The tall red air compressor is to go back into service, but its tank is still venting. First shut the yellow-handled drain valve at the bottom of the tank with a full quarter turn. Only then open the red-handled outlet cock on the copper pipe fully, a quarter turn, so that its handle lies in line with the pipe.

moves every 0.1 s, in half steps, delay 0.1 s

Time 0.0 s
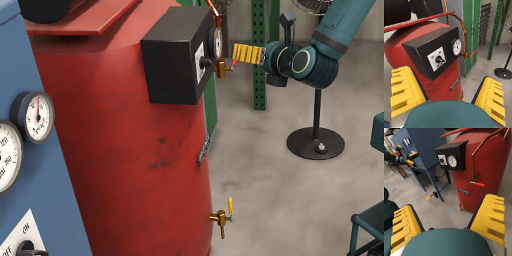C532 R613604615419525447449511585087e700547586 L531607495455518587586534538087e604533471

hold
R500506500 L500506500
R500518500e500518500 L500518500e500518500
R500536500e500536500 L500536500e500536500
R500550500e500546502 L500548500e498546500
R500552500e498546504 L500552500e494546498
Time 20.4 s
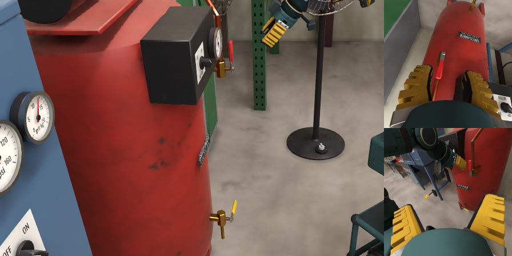C532 R613621615419525447449511585087e700564586 L549634588437577512488505401051e658587552

done
